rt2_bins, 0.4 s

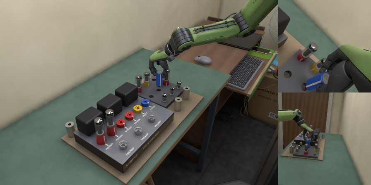R 361 -426 115, -13 -12 -98, 66 -75 0, 24, tips 15 26 124, 24 66 125, 6 66 125, -10 41 59. Base. Camera 635 435 653, -17 -80 -58, -98 21 -1

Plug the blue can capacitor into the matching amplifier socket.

0 128 128 160 128 128 128 229 128 128 128 128 128 128 128 128 128 128 129 127 128 128 128
